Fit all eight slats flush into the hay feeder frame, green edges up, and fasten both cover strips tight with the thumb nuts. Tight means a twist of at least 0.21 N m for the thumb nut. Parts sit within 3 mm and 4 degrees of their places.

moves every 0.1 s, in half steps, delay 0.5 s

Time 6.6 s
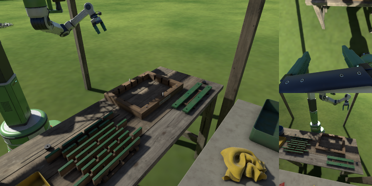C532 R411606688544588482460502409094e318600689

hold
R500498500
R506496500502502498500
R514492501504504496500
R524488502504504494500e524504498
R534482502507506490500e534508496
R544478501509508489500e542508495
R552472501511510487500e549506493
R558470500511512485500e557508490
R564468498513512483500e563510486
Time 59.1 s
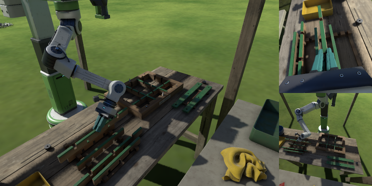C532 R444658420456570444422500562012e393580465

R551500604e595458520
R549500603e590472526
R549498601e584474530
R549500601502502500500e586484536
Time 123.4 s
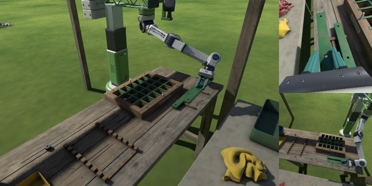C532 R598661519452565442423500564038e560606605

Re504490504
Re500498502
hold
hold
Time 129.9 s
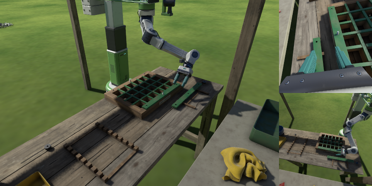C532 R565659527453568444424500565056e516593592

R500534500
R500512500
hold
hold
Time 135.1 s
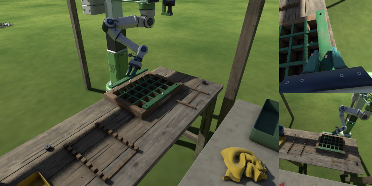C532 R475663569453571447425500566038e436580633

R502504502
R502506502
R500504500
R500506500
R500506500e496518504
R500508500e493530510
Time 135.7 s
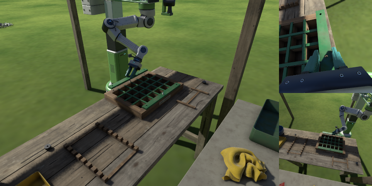C532 R475664569453571447425500566038e436581633

R500508500e493530512
R500508500
R500510500
R500516500
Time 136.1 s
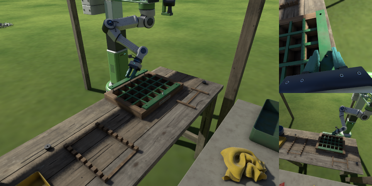C532 R475666570453571447425500566038e436583633

R500516500
R500514500
R500512502
hold
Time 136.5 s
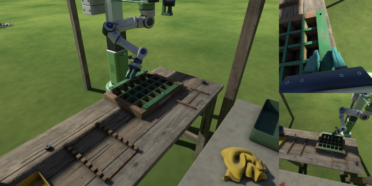C532 R475668570453571447425500566038e435588635

hold
R500504500500500500518
hold
hold
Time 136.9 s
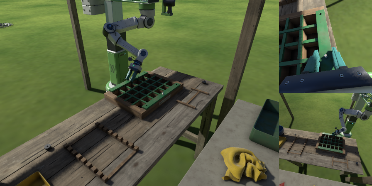C532 R475671569453571447425500566038e435589634

hold
hold
hold
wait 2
R502464502500500500490
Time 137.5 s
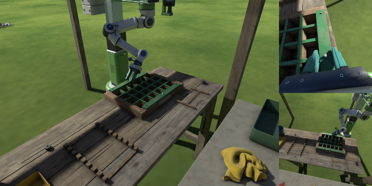C532 R475672570453571447425500566045e436590634

R510434501502496498500
R546434501506484494500
R588458502511472491500
R616478506513466491500
R622492506515466491500
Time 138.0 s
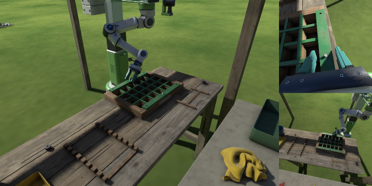C532 R475672569453570447425500566056e436590634

R622500506516466493500
R622502506516466493500
R622502508516466493500
R622502508516466493500
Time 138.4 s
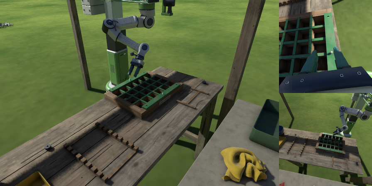C532 R484660570461574445419500558046e436581633

R622502508516466495500
R622502508518466497500
R622500510518464497500
R620500510516464497500
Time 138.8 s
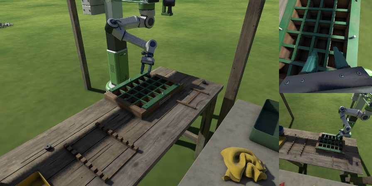C532 R513660571481583447406500534046e448580619

R620500510516466499500
R620500510518466501500
R620500510518466503500
R617500512518466503500
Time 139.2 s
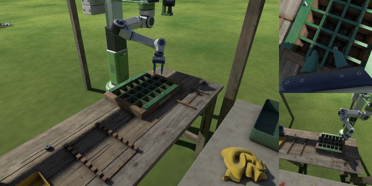C532 R535660573494588454401500513046e459579610

R615500512516466503500
R615498512516466503500
R615500512516466507500
R616500510516466507500e615496490
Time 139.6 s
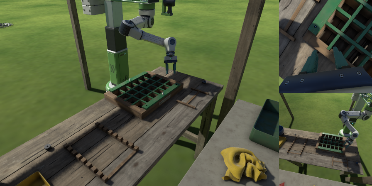C532 R560660575504594465401500487046e476578600

R616500510516464507500
R614498510513464509500
R613506512513466511500
R606518509511468511500
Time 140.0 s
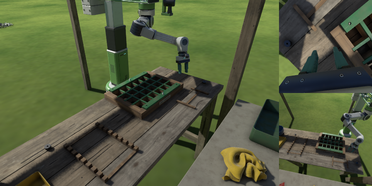C532 R585661577509597478407500463046e497578593

R580546507509472509500
R548568505506480506500e573550523
R520574501504490502500e537542516
R506562498
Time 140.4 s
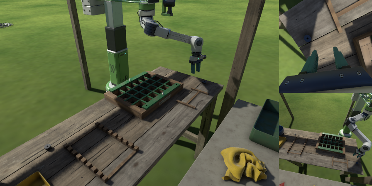C532 R612661579505600493421500439046e529580593

R498538498
R498514500498500500500
hold
R500498500
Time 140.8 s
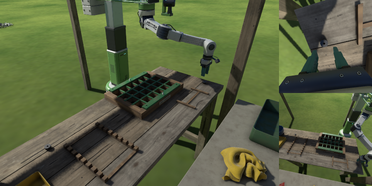C532 R626670581500600500432500426046e544588597

R500500500
R500508500
R500524498
R502536498
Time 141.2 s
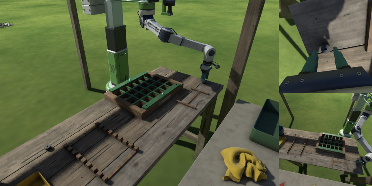C532 R627678581500600500434500425046e547593598

R502536500
R500524500
hold
hold
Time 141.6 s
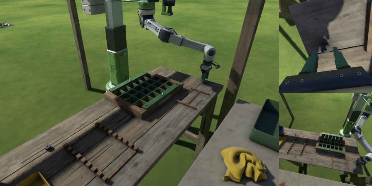C532 R627679580500600500434500425046e547593598

hold
R500500500500500500460
R500500500500500500460
R500500500500500500460
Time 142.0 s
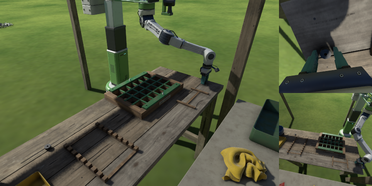C532 R627686580500600500434500425046e548598600

R500498500
R500498500500500500463
hold
hold
hold
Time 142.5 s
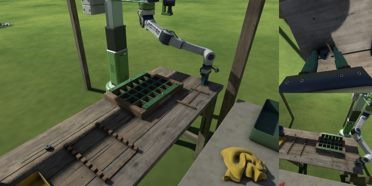C532 R627686580500600500434500425037e548598600

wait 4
R500468500
R500434500e487456489
R498404498500502500500e483436487
R492396497500504500500e477436486
R471398482500510500500e463438484
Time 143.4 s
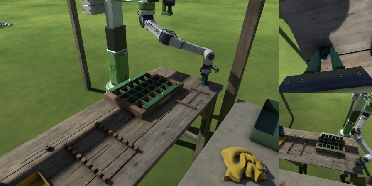C532 R627686580500600500434500425030e548598600

R446414466502512500500e445444482
R427440451502514500500
R414468442502514502500
R408486436500516502500e423488487
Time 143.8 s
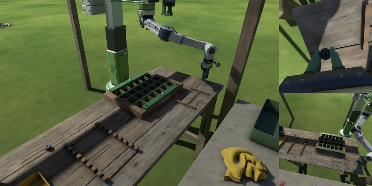C532 R627672580500600499433500426030e546590598

R406496436500516500500e427490489
R404500436500514500500e426492493
R406502436500514500500e432500496
R406500436500514500500e436502498
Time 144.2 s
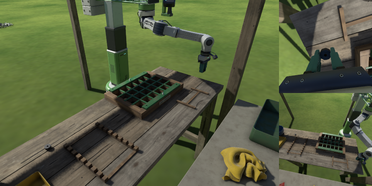C532 R615656572500600500427500432030e535579594

R406500436500514500500e442498500
R406498436500514500500e446496502
R406498436500514502500e454502503
R404500436500514502500e458506503
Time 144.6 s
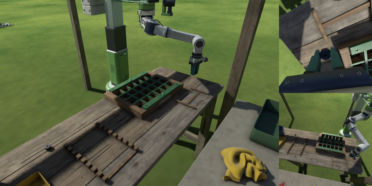C532 R595655559500600500420500440030e520577592

R404500436500516500500e458508505
R404498436500516500500e464508506
R406500436500514500500e472508506
R408502436498514500500e482510501
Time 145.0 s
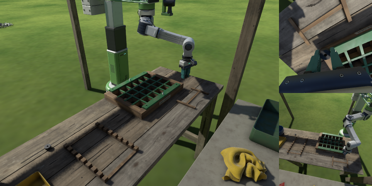C532 R576655545500600500414500449030e507577592

R410504438498514500500e488512501
R425510449500512502500e496514500
R444514464500508502500
R473510480
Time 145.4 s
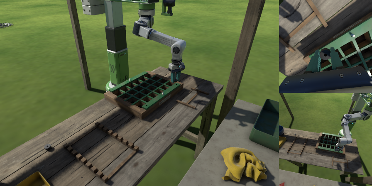C532 R556655532500600500409500459030e499579593

R490504493498502500500
hold
hold
R500498500
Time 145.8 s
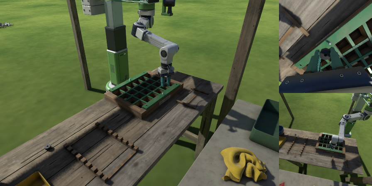C532 R539657520500600500406500467030e496581593

R500506500
R498518498
R498530496
R500534498
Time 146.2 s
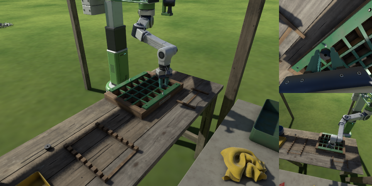C532 R536658518500600499405500469030e496583593

R500532500
R500524500
R500516500
R502512502
R500512500
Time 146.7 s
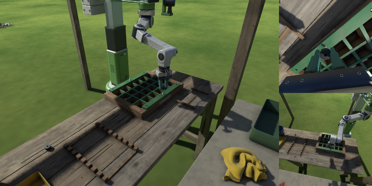C532 R536661518500600500405500468030e497585593

R500510500
R500508500500524500500e506496498
R500502500500564500500
R500500498500596500500
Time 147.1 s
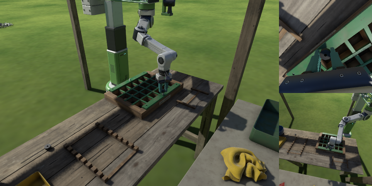C532 R536667518500600500405500468030e498589593

R500500498500608500500e504496500
R500500498500610500500
R500500500500610500500
R500500500500608500500e506496496
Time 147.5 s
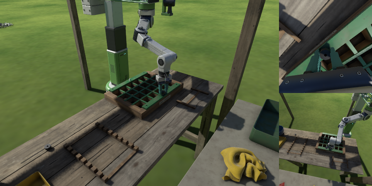C532 R536669518500600500403500474030e499590593

R500500498500608500500
R500500498500608500500e506490500
R500500498500610500500
R500500498500610500500e506490500
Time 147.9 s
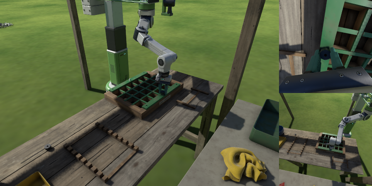C532 R536669518500600500410500544030e499589593

R500500498500610500500
R500500498500608500500
R500500498500608500500e506492500
R500500498500608500500
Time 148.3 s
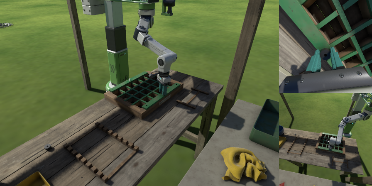C532 R536669518500600500467500594030e500588593

R500500498500610500500
R500500498500610500500e504488500
R500500498500608500500
R500500498500608500500
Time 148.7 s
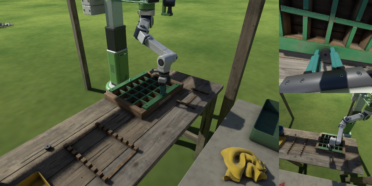C532 R536669518500600500543500590030e501586593

R500500498498610500500e506488498
R500500498500610500500
R500500498500608500500
R500500498500608500500
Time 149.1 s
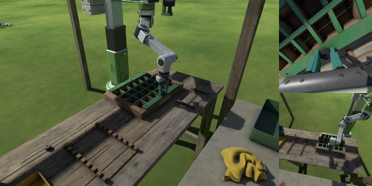C532 R536669518500600500594500533030e502585592

R500500498500608500500
R500500498500608502500
R500500498500610500500
R500500498500610500500
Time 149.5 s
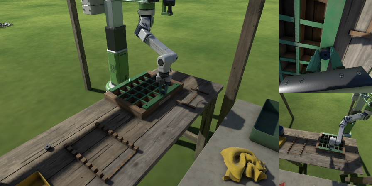C532 R536669518500600500590500457030e503582592

R500500498500608500500e518486497
R500500498500584500500
R500500498500544500500
hold
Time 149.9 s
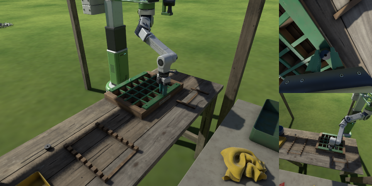C532 R536669518500600500535500406030e503582592

R500500498500502500500
hold
R500500498500500500510
R500500498500500500509
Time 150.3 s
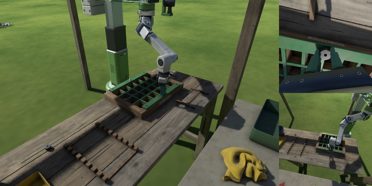C532 R536669518500600500464500407030e506579592

R500500498500502500500
hold
R500500498500494500500
R500500500500456500500
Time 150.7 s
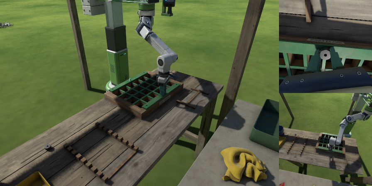C532 R536670518500600500458500409030e506579592

R500498502500416500500
R498500502500394500500e488510501
R500500502500390500500
R500498500500390500500e496508498
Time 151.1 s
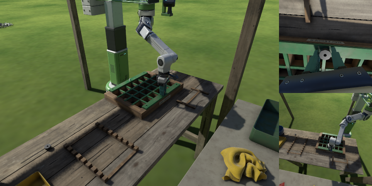C532 R536670518500600500457500410039e506579592

R500500500500392500500
R500500500500392500500
R500502502500390500500e492508499
R500498500500390500500
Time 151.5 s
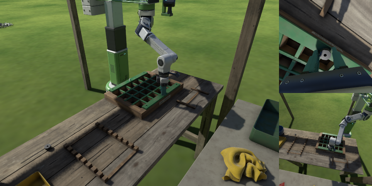C532 R536670518500600500524500403039e504582592

R500498500500390500500
R498500500500392500500e496510500
R498500500500392500500
R500498500500390500500
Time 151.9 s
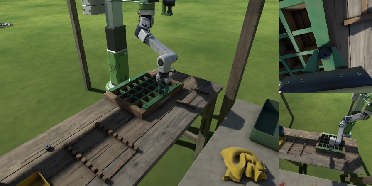C532 R536670518500600500580500440039e503584592

R500500500500390500500e496508502
R500500502500390500500
R502500500500390500500e500502502
R500498500500392500500
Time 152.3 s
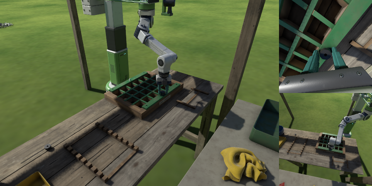C532 R536670518500600500599500514039e501585592

R500498500500392500500
R500500502500390500500e494508502
R500500500500390500500
R500500500500390500500e500504500
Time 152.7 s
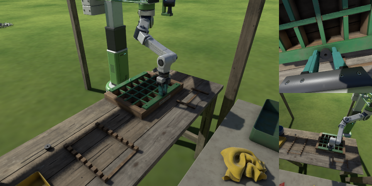C532 R536670518500600500560500580039e500587593

R498500500500392500500
R500498500500390498500e498500502
R500500500500390498500
R500498500500390500500
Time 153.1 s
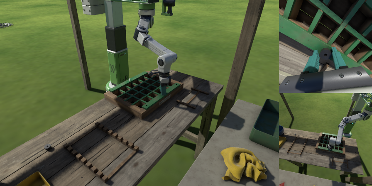C532 R536669518500600500485500599039e500589593

R500500502500392500500e498506500
R500498500498392500500
R500500500498398500461e496500500
R500498500500432500500
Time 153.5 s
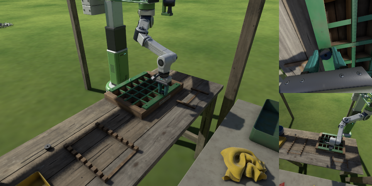C532 R536669518500600500414500551039e500590593

R500500500500470500500
R500500500500492500500
R498500500500506500500
R500498500500544500500
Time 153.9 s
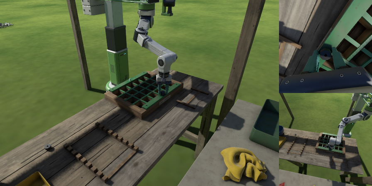C532 R536669518500600500401500486039e499591593

R500498500500586500500e500498500
R500498500500606500500
R500498500500610500500e502492500
R500498500500612500500
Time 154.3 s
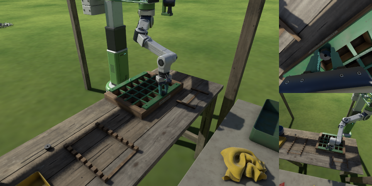C532 R536670518500600500406500466031e499591593

R500500500500612500500e504494498
R500500500500612500500
R502500500500612500500e506490498
R502500500500612500500
